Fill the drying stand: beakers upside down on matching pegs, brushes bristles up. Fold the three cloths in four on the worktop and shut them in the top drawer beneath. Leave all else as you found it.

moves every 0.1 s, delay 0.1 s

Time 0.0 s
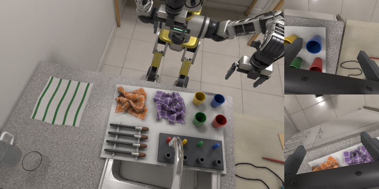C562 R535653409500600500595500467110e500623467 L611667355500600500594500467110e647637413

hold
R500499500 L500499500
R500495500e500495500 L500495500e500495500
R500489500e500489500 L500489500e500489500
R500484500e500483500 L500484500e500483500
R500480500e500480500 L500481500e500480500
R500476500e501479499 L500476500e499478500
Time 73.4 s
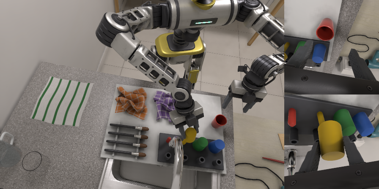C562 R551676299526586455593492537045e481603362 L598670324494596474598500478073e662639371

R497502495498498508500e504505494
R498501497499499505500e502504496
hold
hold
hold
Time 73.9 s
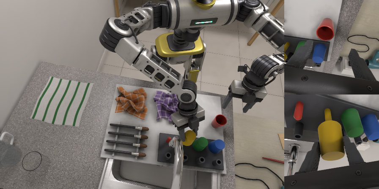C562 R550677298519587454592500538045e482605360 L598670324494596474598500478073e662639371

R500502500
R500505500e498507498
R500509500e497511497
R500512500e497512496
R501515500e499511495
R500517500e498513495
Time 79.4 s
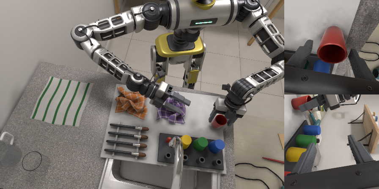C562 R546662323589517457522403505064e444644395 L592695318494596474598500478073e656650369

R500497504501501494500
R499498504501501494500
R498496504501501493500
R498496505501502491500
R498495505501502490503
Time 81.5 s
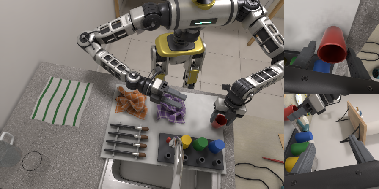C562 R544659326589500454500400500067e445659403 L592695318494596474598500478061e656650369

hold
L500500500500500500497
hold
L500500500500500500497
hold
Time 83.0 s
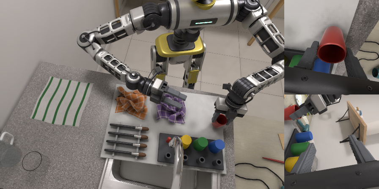C562 R544659326589500454500400500067e445659403 L591691318494596474598500478051e656649369

L500473500
L500470500
L499471501501499502500
L498475501501499504500
L496481501501499507500
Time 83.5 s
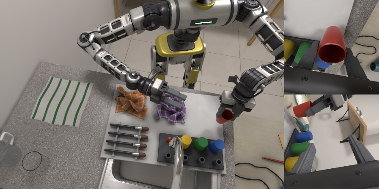C562 R544659326589500454500400500067e445659403 L591676319491596475598503479051e655643368

L494487502501499510500
L491492503502499513500e508505504
L489495504502498515500e510506505
L489496504502498516500e510511506
L490496503502498516500
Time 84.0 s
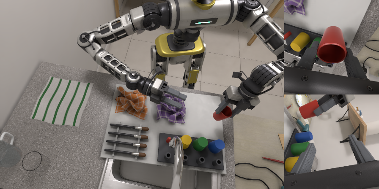C562 R544659326589500454500400500067e445659403 L586671320469592476594527482051e660646370

L490496503503498516500
L490497504503498516500
L489496504502498516500
L489495503502498516500
L490495503502498516500
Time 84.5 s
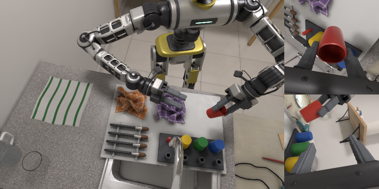C562 R544659326589500454500400500067e445659403 L580669321444579477583555486051e664654374

L490495503502498516500
L490494504502498516500
L490494504502498516500
L491495503502498516500
L491495503503498515500
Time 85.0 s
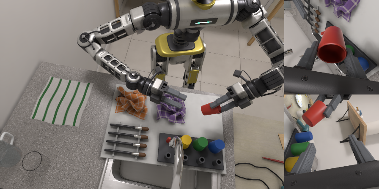C562 R544659326589500454500400500067e445659403 L575666323423559476563577491051e666664380

L491494503503498515500
L490494503502498516500
L491494503502498516500
L491494503502498516500
L491494503502498516500e498517511
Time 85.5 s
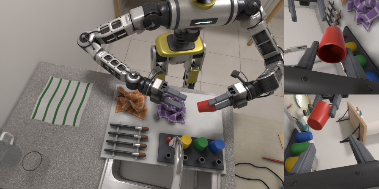C562 R544659326589500454500400500067e445659403 L570663324410535474538593496051e665674385

L492493503502498516500
L493493503502498516500
L493494503502498516500
R501500500 L493494503502498514500
R502500500e501505500 L494495502502499512500
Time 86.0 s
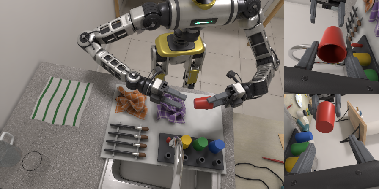C562 R544659326589500454500400500067e445659403 L566660326405509471509600499051e662684391

R505500500 L496497501501499509500
R509500500500500500497 L498498501501499506500
R514500500 L499498501
R518500500e504503486
R521500500e505502483
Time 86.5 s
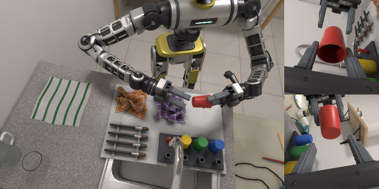C562 R550659327589500454500400500064e447661399 L564658326405500470500600500051e659688393

R522500500
R520499500
R517500500
R512500500
R507500501
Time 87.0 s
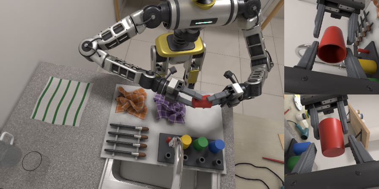C562 R560659327589500454500400501064e449657389 L564658326405500470500600500051e659687393

R503501501
R501501500
hold
hold
R500500500500500500497
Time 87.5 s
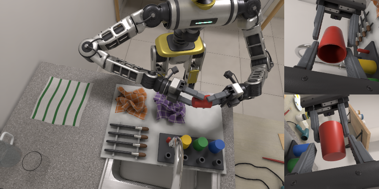C562 R561659327589500454500400500064e449656388 L564658326405500470500600500051e659687393

hold
R500500500500500500497
hold
R500500500500500500497
hold
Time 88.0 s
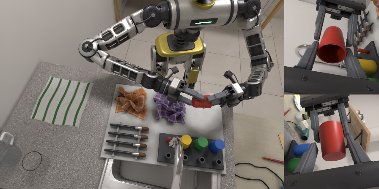C562 R561659327589500454500400500055e449656388 L564658326405500470500600500051e659687393

R500500500500500500497
hold
R500500500500500500497
hold
R500500500500500500497 L500500500
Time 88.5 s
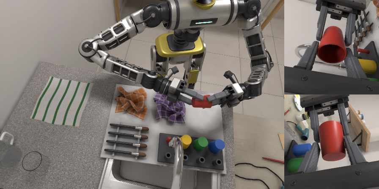C562 R561659327589500454500400500049e449656388 L564658326405500470500600500051e659687393

hold
R500501500500500500497
hold
hold
hold
L500499500500500500521
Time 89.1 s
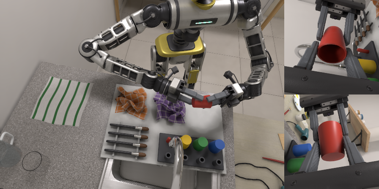C562 R561659327589500454500400501045e449656388 L564659326405500470500600500051e659687393

hold
hold
hold
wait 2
L503500500
L508500500
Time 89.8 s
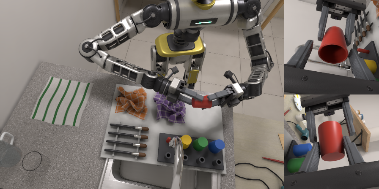C562 R561659327589500454500400500045e449656388 L565658326405500470500600500072e660687393

L516500500
L522500500
L526500500
L528501500500500499500
L525501501499501496500
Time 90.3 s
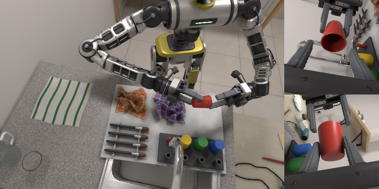C562 R561659327589500454500400501045e449656388 L575658327405500470500600500072e666687399

L521502502499501493500
R499500500500500501500 L515502503498502489500
R499501499500499503500 L511504504498502486500
R498502497499499506500 L509504504498502484500
R496504495499499508500 L509504504498502484500
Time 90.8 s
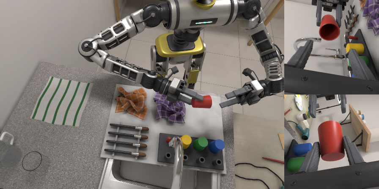C562 R561659327589503455503400501045e449652387 L584660329406518472519598498072e673679398

R494505494499498510500 L508503504498502485500
R493506493499498512500 L507503504498502486500
R492506493498498513500 L508503504498502486500
R492506492498498514500 L509504504498502485500
R491507492498498515500e502474495 L509504504498502484500
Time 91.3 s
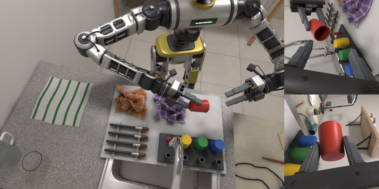C562 R557662323588519457524403505045e449637384 L589662331413543475546589494072e678669395

R491506491498498515500e504479495 L509504504497502484500
R491507491498498515500 L510503504497502483500e504480492
R491506491498498515500 L511502504498502483500e503479492
R490507492498498515500 L511503504498502484500
R490507492498498515500 L510504504498502484500
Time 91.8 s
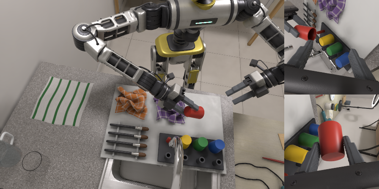C562 R553666318581541459549414512045e451628381 L594664334430567476570570490072e679659390

R490506491498498515500 L510503504498502483500
R490506491498498515500 L510502504498503483500
R491506491498498515500 L511502504498503484500
R490506491498498515500 L512502504498502484500
R490506492497498514500 L511501504497502484500
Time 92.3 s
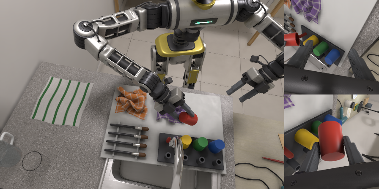C562 R548669313569560459571431518045e454622378 L600665336452585477588545485072e678652385

R490506492497497514500 L511501504497502483500
R490506491498498515500 L511501504498502483500
R490505491498498515500 L511501504498502484500
R490505492498498515500 L511501504498502485500
R489505491498498515500 L510501504498502486500e495486494
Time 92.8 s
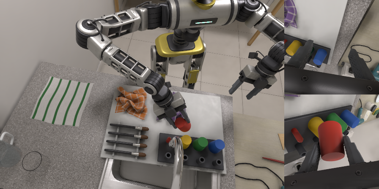C562 R542672308552574458585454525045e458618374 L606666338480595475597516480072e675645381

R490505491498498515500 L508500502499502489500e497485496
R490505491498498515500e509494491 L505500501499501492500e498486499
R490504491498498515500 L503500501e500489500
R489506492498498515500 L501500501500500499500
R490504492498498514500 L500500500
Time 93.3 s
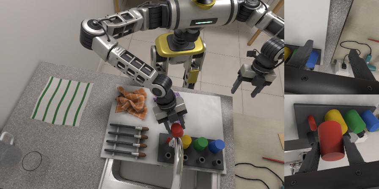C562 R537675303532584455593481530045e464614369 L609666340494596474598500478072e674639380

R491504492498498512500
R492503494498498510500
R495502497499499507500
R498500498
R499500499500500501500
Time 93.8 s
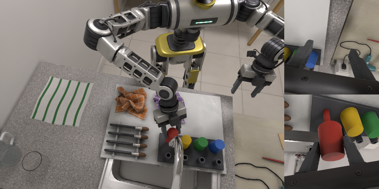C562 R533677300517587453594499533045e467611367 L609666340494596474598500478072e674639380

hold
R500500500
hold
R500501500
R500503500e499506499
R500506500e498508499
R500510500e498510498
